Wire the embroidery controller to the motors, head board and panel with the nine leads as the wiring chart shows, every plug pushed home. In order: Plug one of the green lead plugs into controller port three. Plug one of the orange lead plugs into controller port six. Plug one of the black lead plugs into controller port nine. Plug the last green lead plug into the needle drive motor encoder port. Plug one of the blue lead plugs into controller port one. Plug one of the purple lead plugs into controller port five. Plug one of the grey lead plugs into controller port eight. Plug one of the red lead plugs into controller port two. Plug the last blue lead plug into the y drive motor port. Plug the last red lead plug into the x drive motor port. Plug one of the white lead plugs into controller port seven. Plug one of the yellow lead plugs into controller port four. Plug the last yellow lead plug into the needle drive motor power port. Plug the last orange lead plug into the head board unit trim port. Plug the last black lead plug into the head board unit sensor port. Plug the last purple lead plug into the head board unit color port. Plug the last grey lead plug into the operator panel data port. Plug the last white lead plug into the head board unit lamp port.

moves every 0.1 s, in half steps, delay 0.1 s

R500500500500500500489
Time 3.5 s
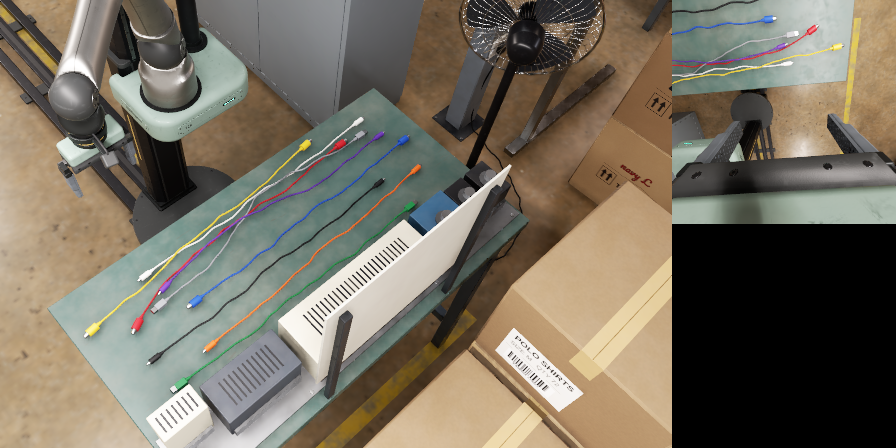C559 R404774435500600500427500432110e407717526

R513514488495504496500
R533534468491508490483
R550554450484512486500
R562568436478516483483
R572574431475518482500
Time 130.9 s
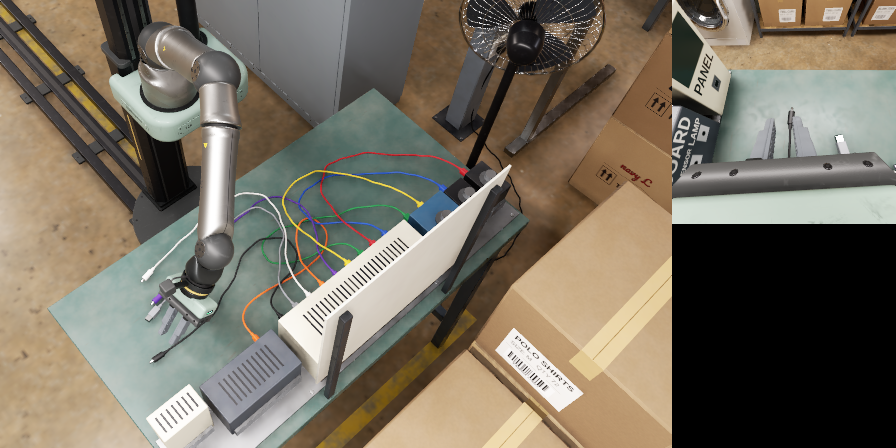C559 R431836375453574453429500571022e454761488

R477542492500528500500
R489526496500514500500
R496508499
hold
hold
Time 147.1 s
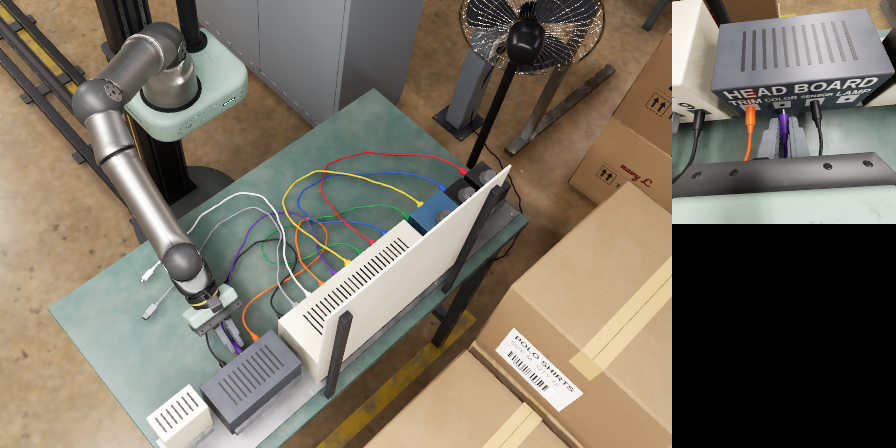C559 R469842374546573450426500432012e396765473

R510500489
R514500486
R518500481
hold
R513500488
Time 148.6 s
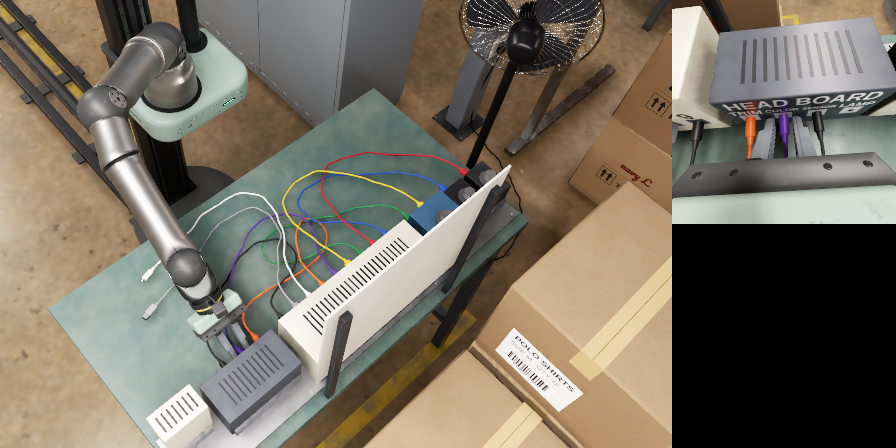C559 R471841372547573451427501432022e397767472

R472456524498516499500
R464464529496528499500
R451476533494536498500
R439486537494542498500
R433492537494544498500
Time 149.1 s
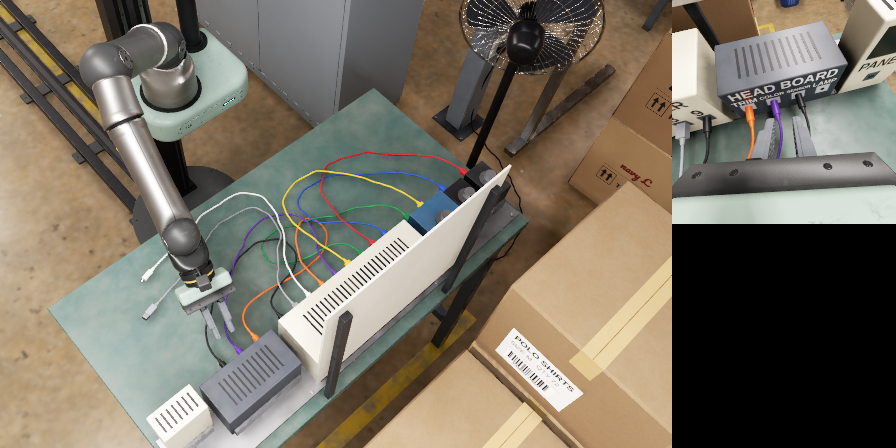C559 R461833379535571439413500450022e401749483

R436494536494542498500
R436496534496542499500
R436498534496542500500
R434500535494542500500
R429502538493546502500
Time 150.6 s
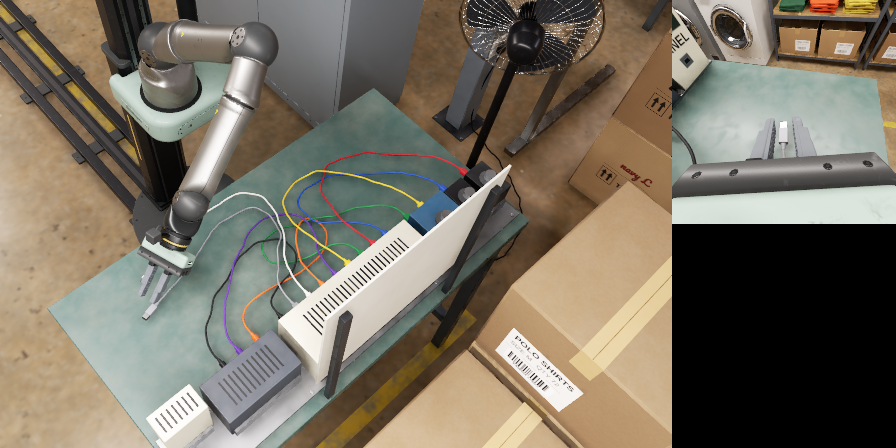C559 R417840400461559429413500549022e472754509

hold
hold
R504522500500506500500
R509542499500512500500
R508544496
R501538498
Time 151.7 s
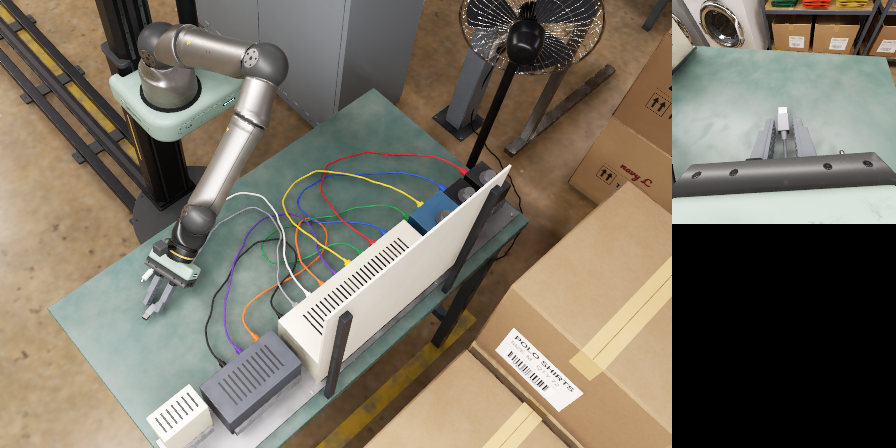C559 R418852400457559431415500553022e478766506

R500500500500500500478
hold
hold
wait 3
R500484500
R500466500500498500500
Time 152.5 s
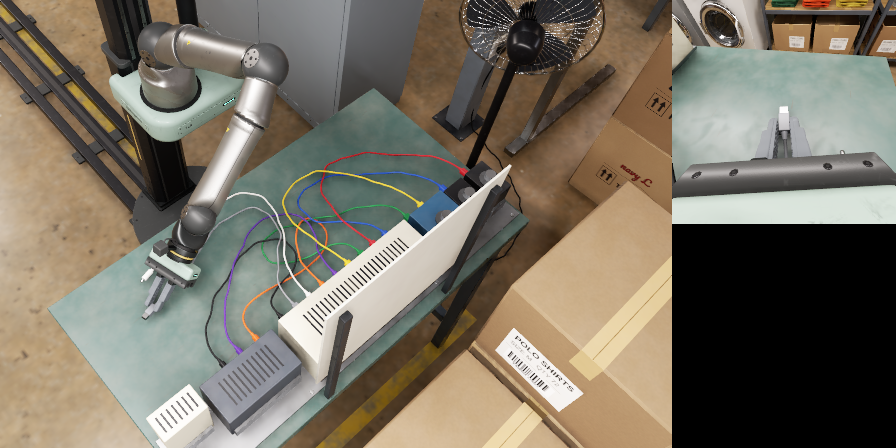C559 R419852400457559431415500553014e478765506

R504442495500488500500
R507428486500476500500
R510438461502462501500
R514456433502452501500
R516470416501448498500
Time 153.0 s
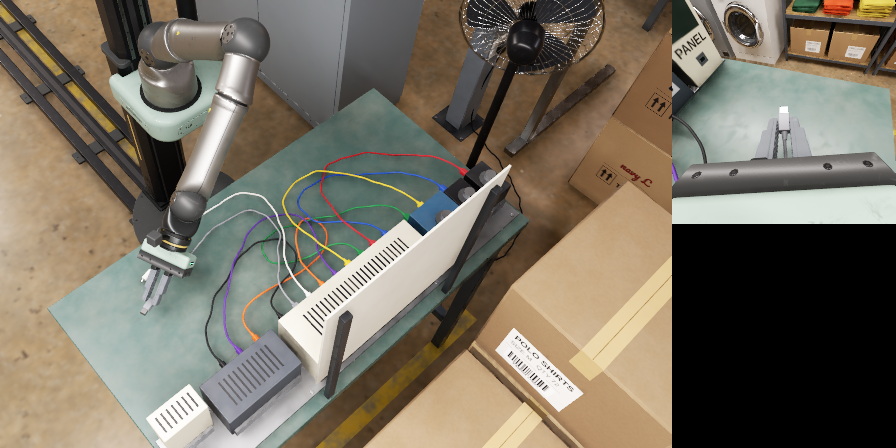C559 R421836394473559424406499533014e457745504

R517476414499446497500e345462441
R516482421498448499500e361486444
R517490432499454497500e369502450
R511494440499460497500e380514456
R505498457499470497500
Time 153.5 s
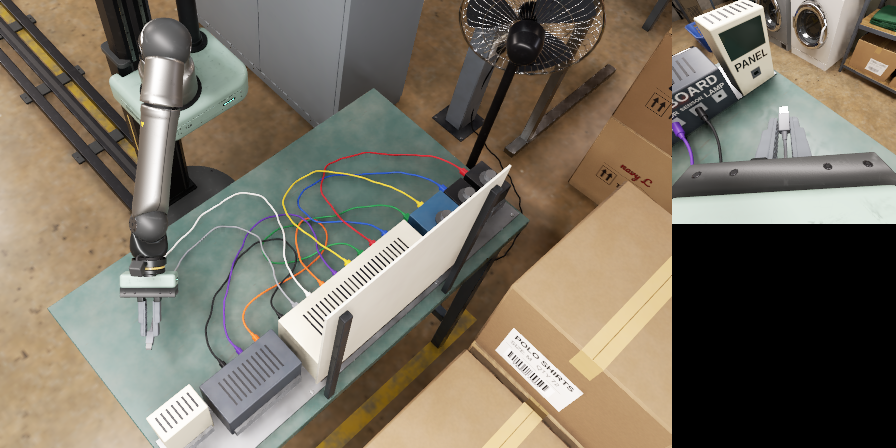C559 R425831373510558419401500488014e421741490

R505502470501478498500
R507504475501482498500
R505504474500482500500
R506498472498482499500e430532481
R502498467498480499500e464534476
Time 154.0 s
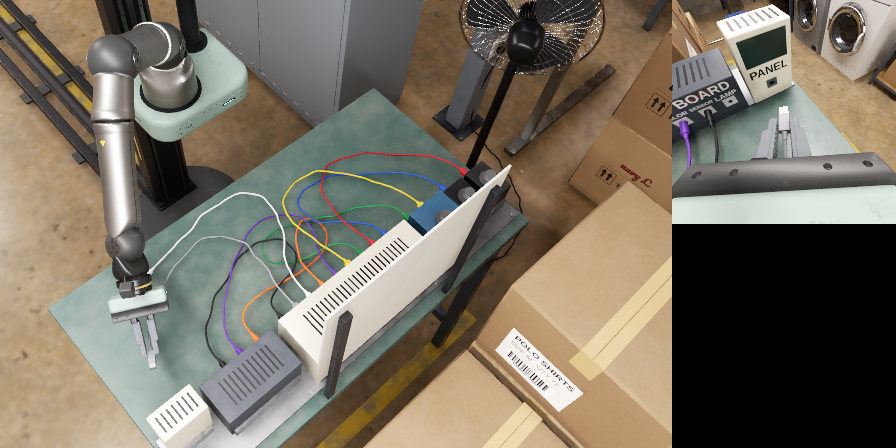C559 R426831364526558423405500468014e399748484

R509508448498466499500
R517518432500454500500
R525536437502454501500
R527546450500464500500
R525540462498480499500
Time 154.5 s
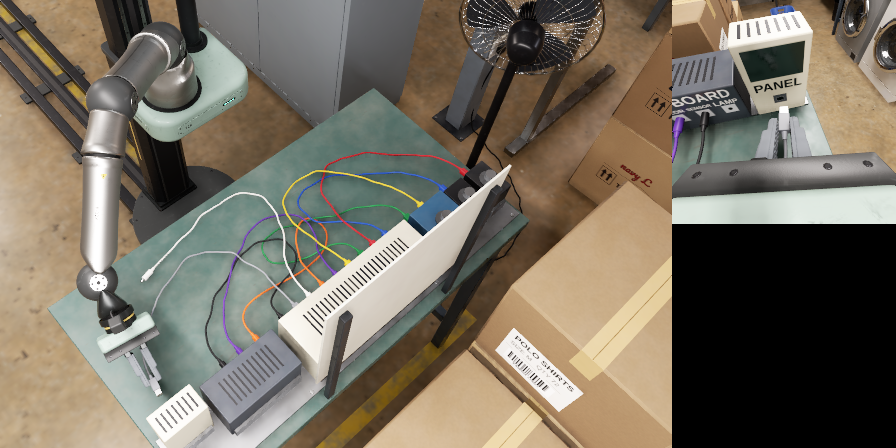C559 R431836349551558437422500437014e403773469

R523528472498490499500
R516512487
hold
hold
hold
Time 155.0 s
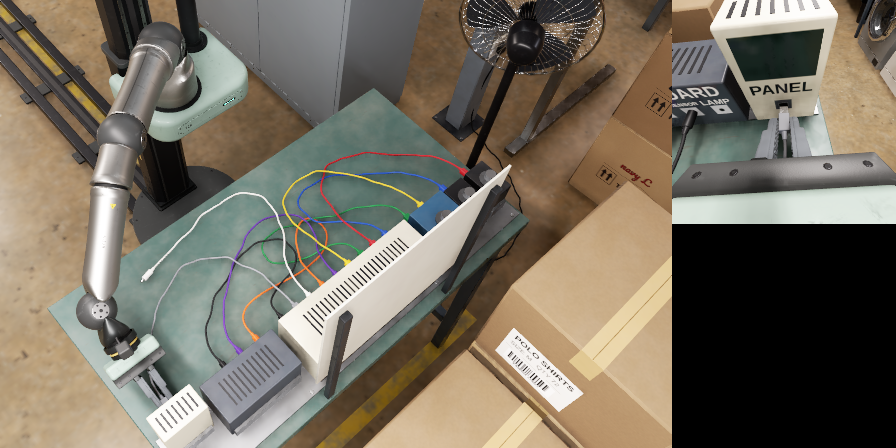C559 R435842344556558440427500432014e405782466

R504500495
R507500492
R510502491
R510500489
R515498482
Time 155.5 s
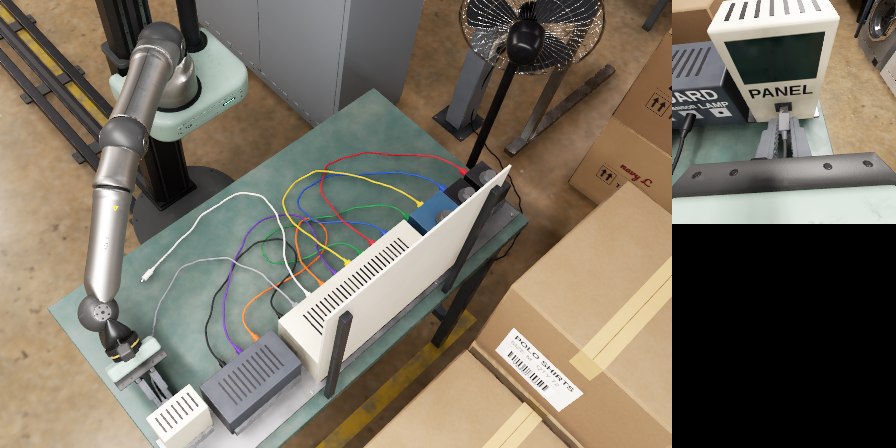C559 R436842343556558441427500432014e406785465

R519498477
R518498481
hold
hold
R504500495
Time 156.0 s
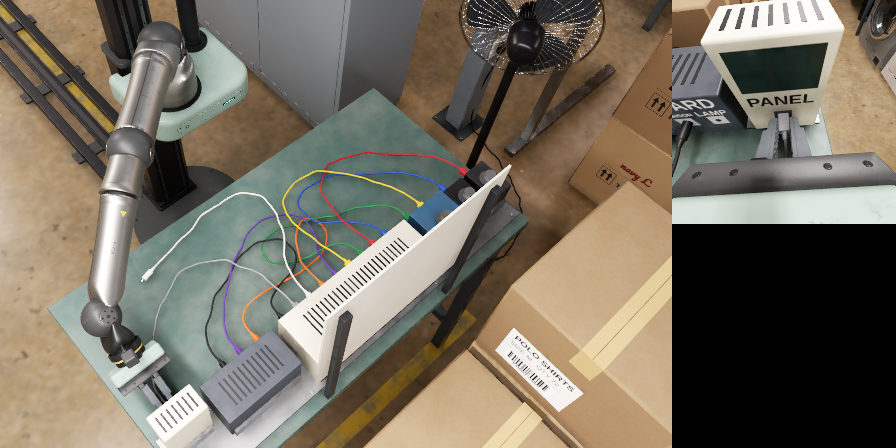C559 R437842341555559441427500432014e408791464

R501500498497500497510
R500500500497500497509
R501500498498500499500
hold
R497498501
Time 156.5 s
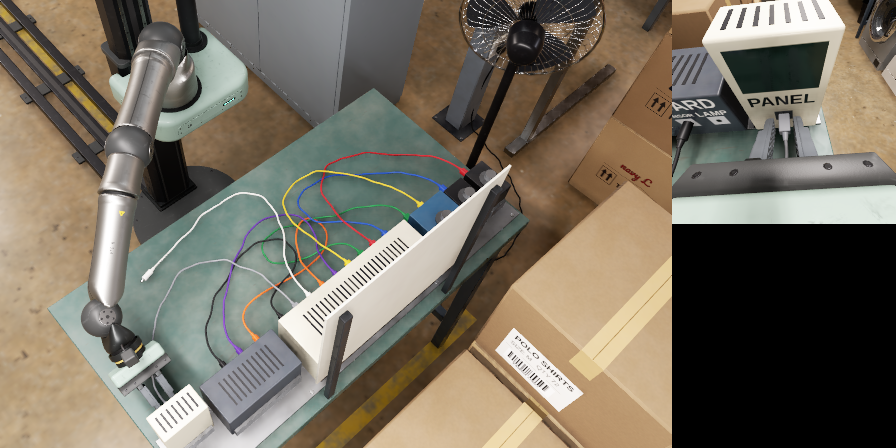C559 R438842341556558441427500432023e408790464

R492480510
R484460520500504500500
R477456532502516501500
R477462545502528501497e498376546
R478472564503538503500e497370561
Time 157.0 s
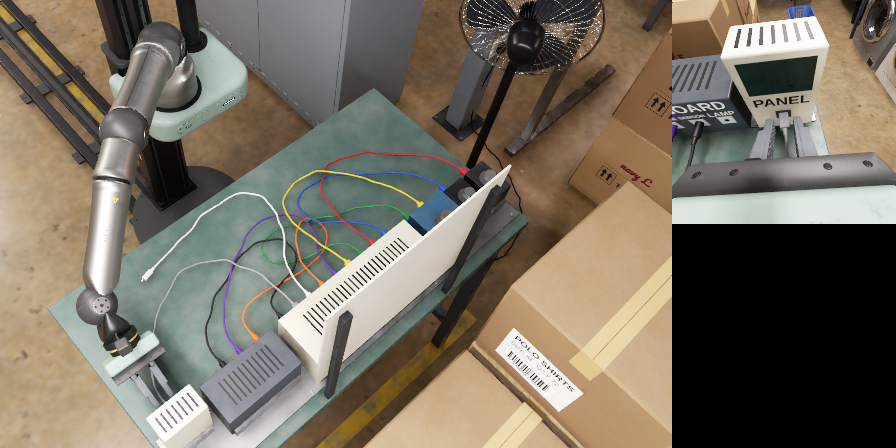C559 R434835345552558438423500436023e407775468

R478484583505542504500
R481492580506536502500
R486498555504522501500
R492502533504514501500
R493508530504512501500e468484516
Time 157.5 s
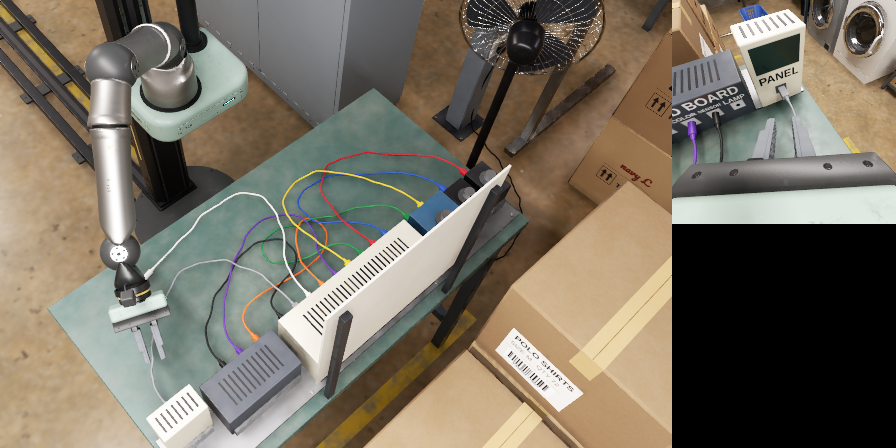C559 R429830364528560426407500464020e403747484

R497508531502512501500e421500511
R491500531502514501500e408506513
R491494529502512501500e433504514
R497496531502512501500e461498513
R490500543503518499500
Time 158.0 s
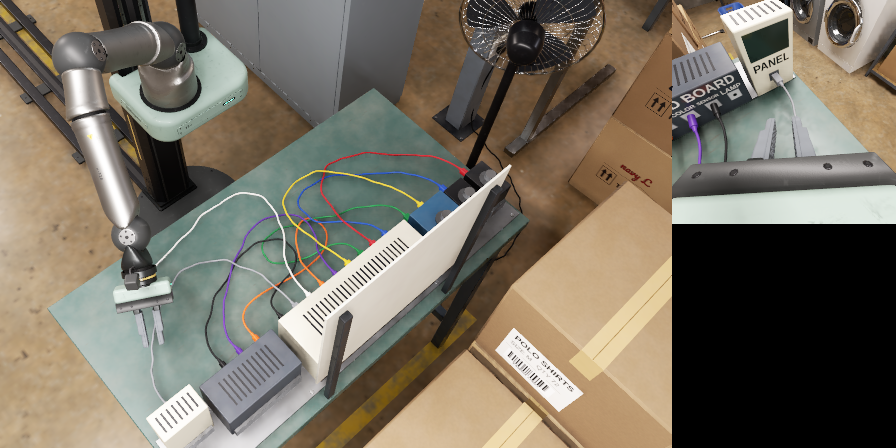C559 R427830372518562424403500476020e385747488

R483500581504534500500
R476500611504548500500
R476502621504552500500
R474508623506552500500
R472514622508554501500
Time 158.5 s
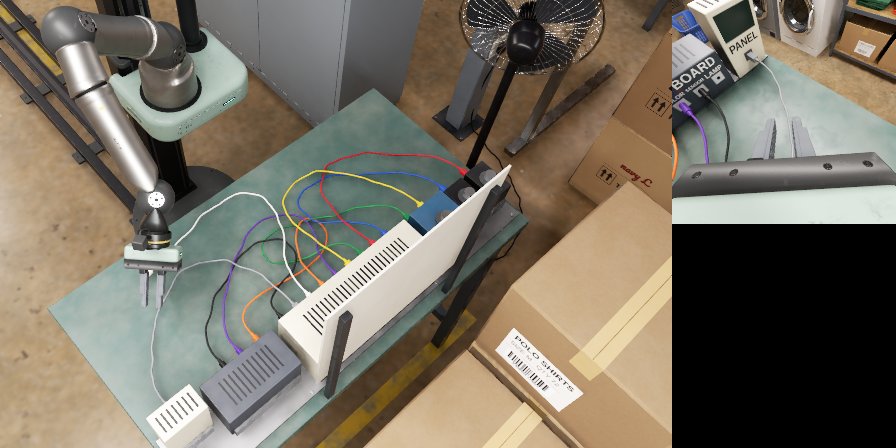C559 R422830398490565425401501514020e385735500

R473518614507552498500
R475526595507548498500
R478534566507542498500
R483544530505534498500
R487542506503524499500
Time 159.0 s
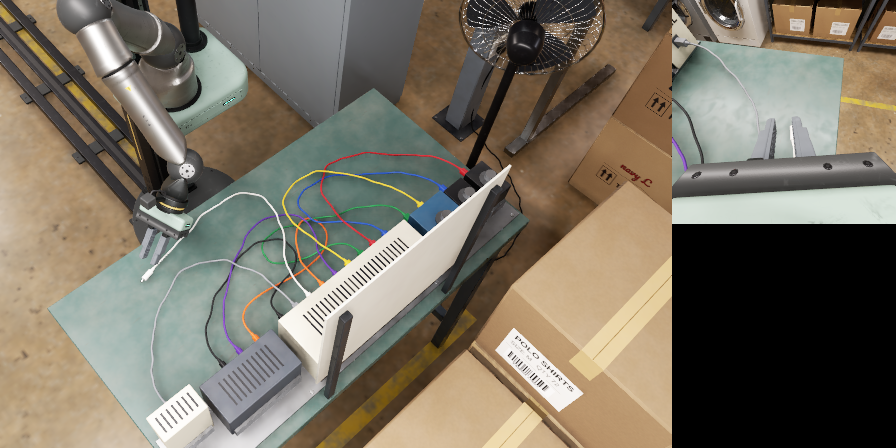C559 R415837423461569439416500555020e392733500

R494524500
hold
hold
hold
R494520493500490500500e484512492
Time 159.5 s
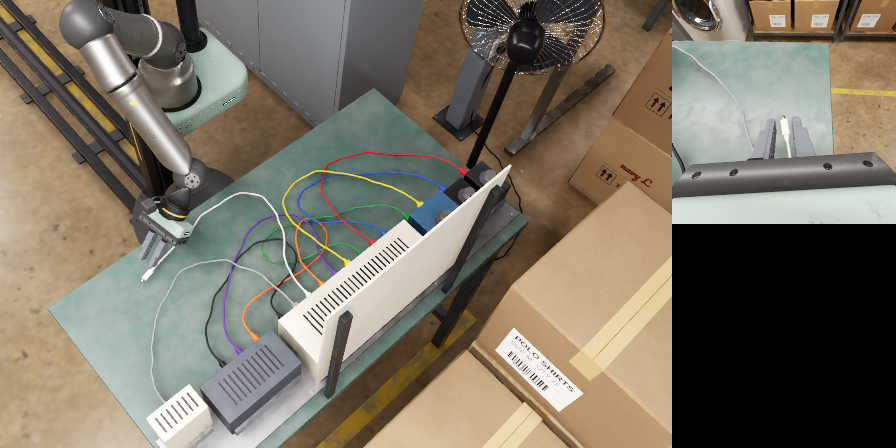C559 R414841423456569443421500561020e392735497

R491540490500480500500
R492544493500486500500
R498538495
R501528498
R498518499
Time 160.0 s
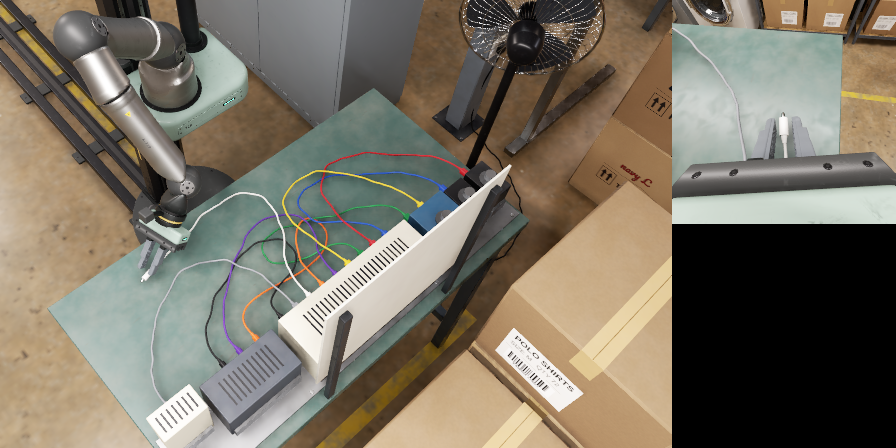C559 R412851421462569439415500553020e389741492

R500508500
hold
R500500500
R499500502500500500480
hold
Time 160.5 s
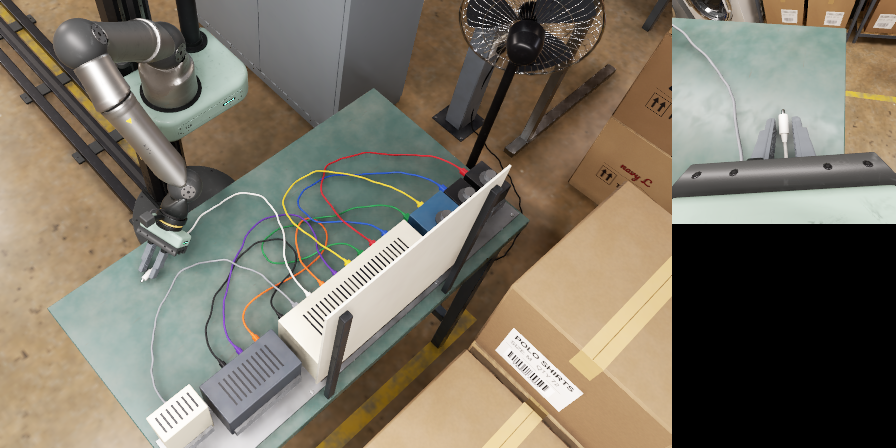C559 R412852421462569439415500553020e389742491

hold
hold
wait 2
R501484498
R501466498500498500500
R507442494500488500500
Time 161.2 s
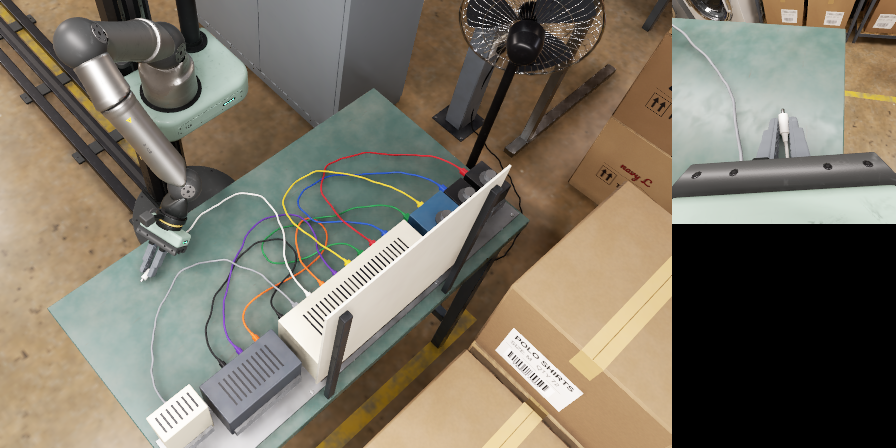C559 R413850421462569439415500553012e389739494

R516426485500476500500e494454557
R536432456500462500500
R547450424500452500500
R554468405500446500500
R558478402500444500500
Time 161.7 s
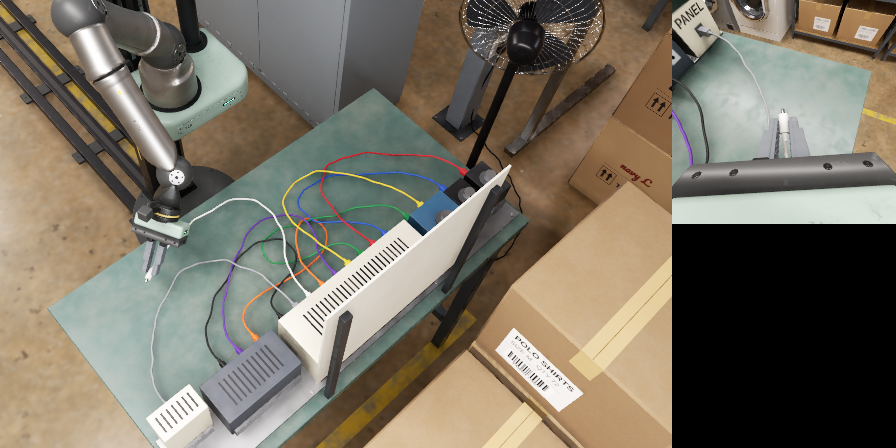C559 R421834409483569430403500523012e387734501

R558486402498444499500
R556492406499446497500e488542457
R547498419501454498500e494542457
R538502433498460499500
R537504439498462499500e466566453
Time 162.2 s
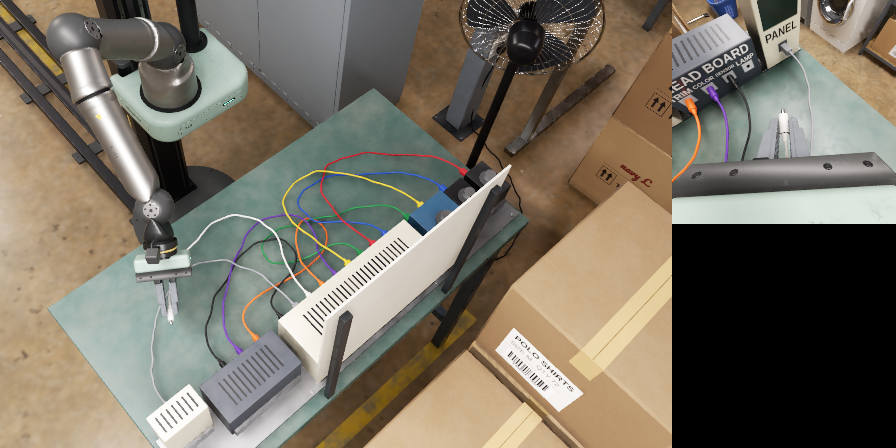C559 R434831386515570430402500479012e385742493

R538508437498462499500e438602443
R538512433498462499500e436632438
R539516435498462499500
R539534442498462499500
R536546449498468499500
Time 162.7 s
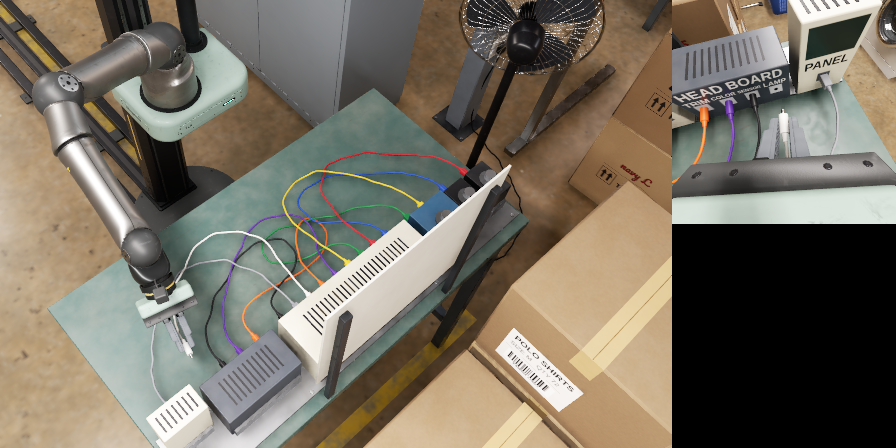C559 R446834367542569441418500443012e373779474

R532542461498480499500
R524528475500490500500
R513514488500496500500
hold
hold
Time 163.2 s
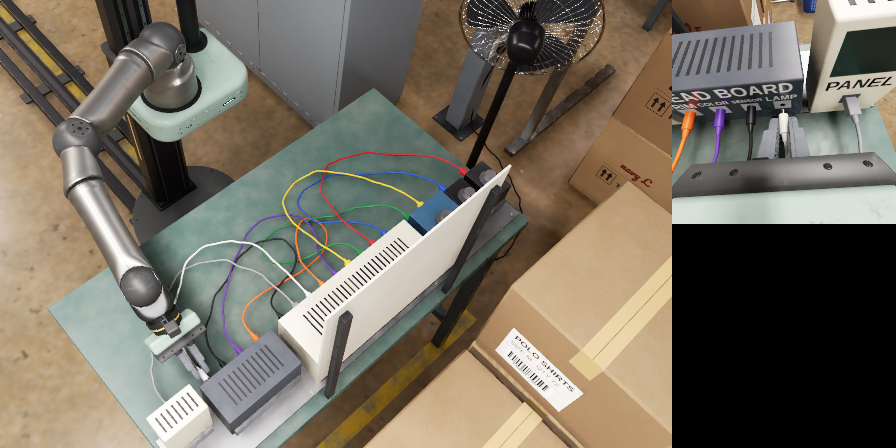C559 R452842359550568447427501432012e379792469

hold
R503500497
R507498494
R512500492
R512500490
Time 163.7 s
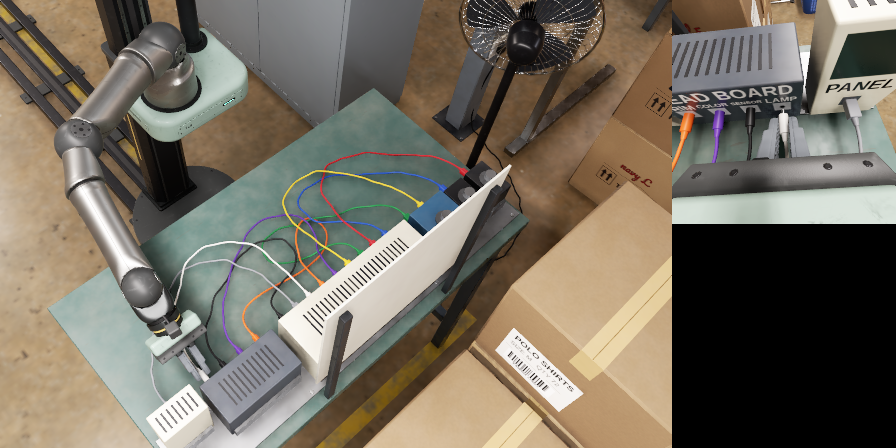C559 R453842358550568447427500432012e380792468

R514500486
R517500483
R514500484
hold
hold
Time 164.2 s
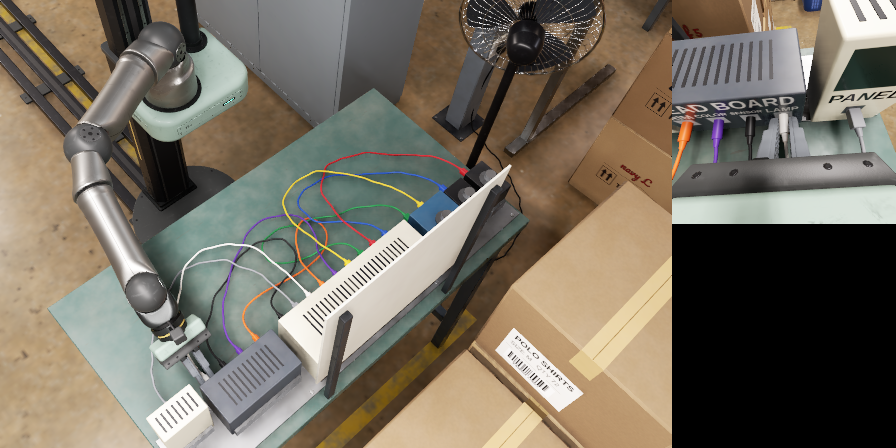C559 R455842356550569448427501432012e385793467

R504500495
R501500498496500499510
R500500500
hold
hold
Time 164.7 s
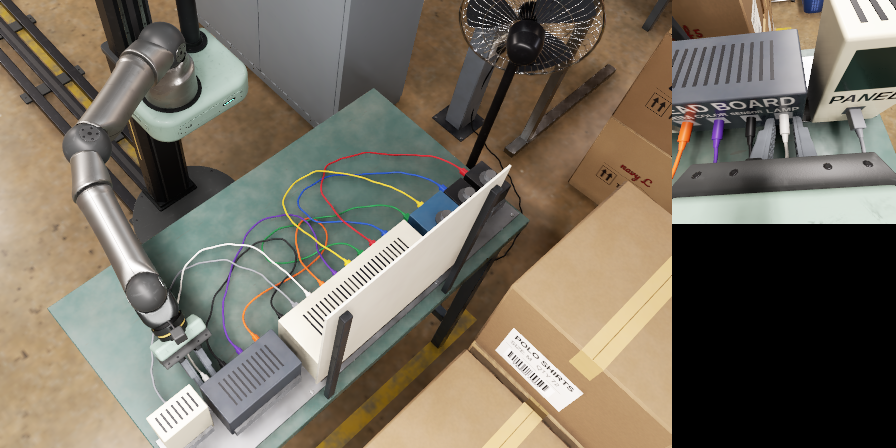C559 R455842356550569447427500431022e384793467

R497496501
R490480509
R483460517e472474513
R478448526e463464520
R477444534502500501510e461456524
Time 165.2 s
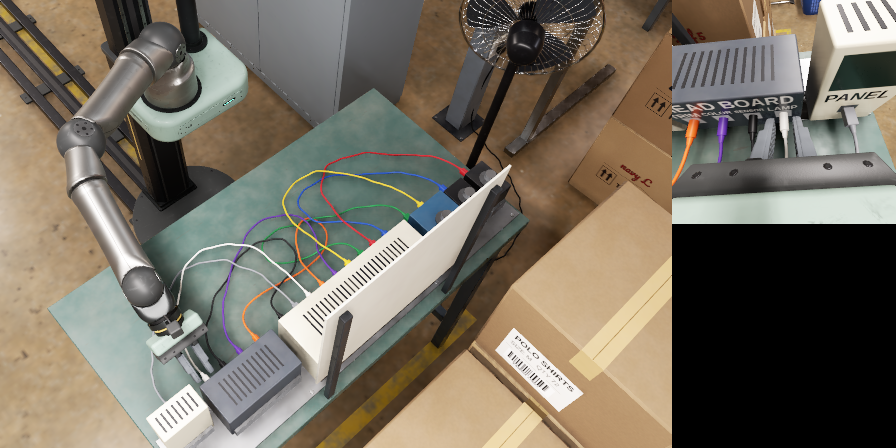C559 R453838358550568447427500432022e381790469

R474440548503500503500e458442532
R472440564507500505517e455432541
R472444577508500507500e455430547
R473448584510500508515
R476452587512498509500
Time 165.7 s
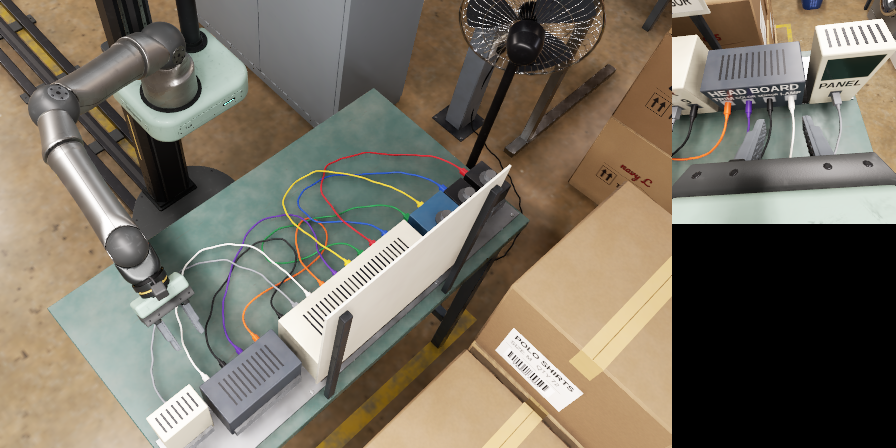C559 R445820375546573449427500432060e366769482

R477454585511498510512
R477460579509500510500e475446550
R481464570510500508506
R484470556509498505500
R490478543507498505500
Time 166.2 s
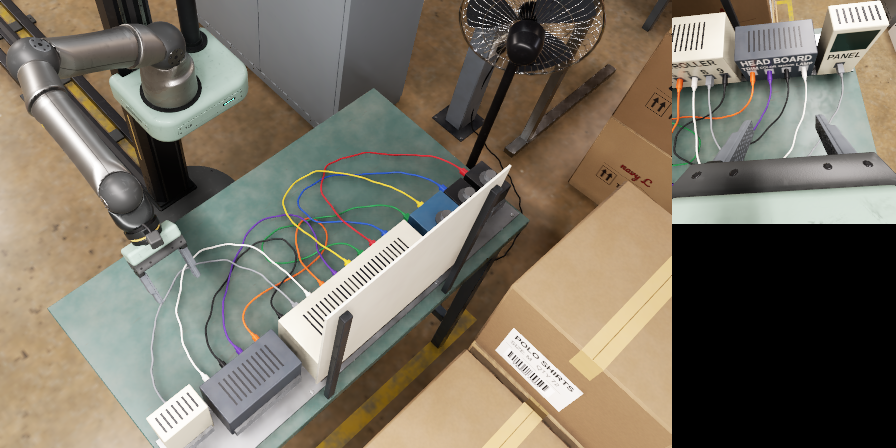C559 R439810395541580455426500432080e361756493

R494488523
hold
hold
hold
hold
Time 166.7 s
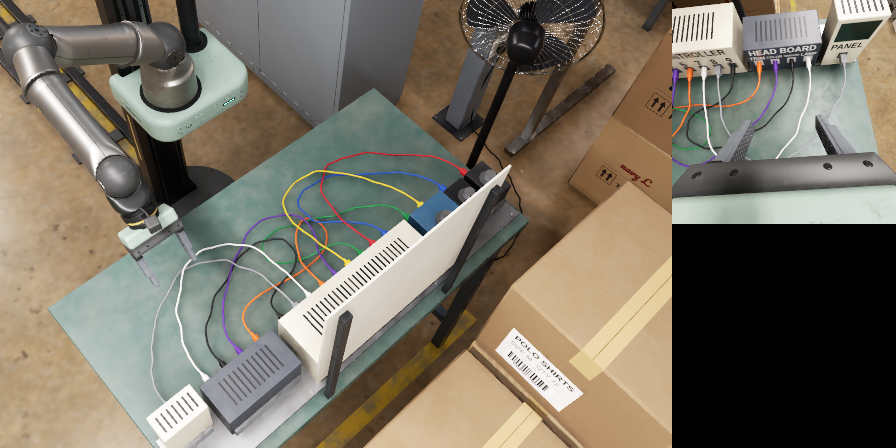C559 R438807401539582458427500432080e359753497

R500500500
hold
hold
hold
hold
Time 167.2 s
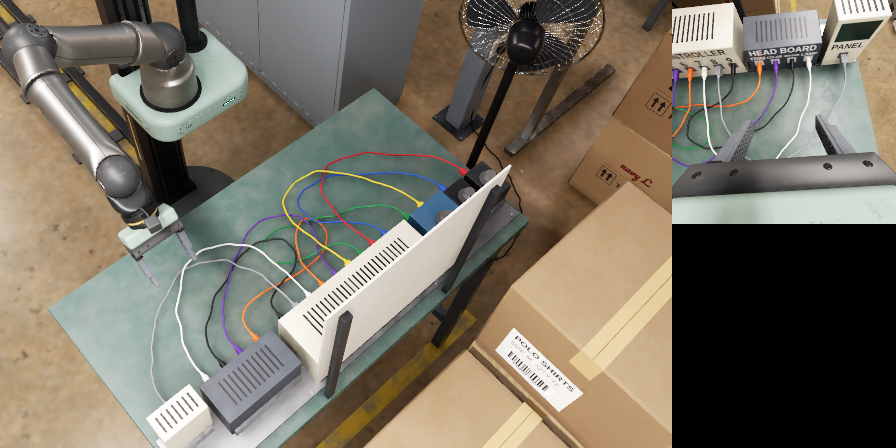C559 R438807401539582458427500432080e359753497

hold
hold
hold
hold
hold
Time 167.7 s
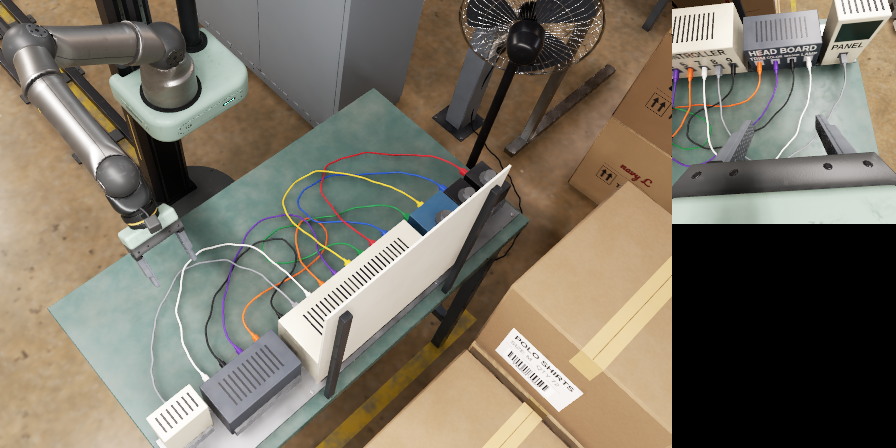C559 R438807401539582458427500432080e359753497

done
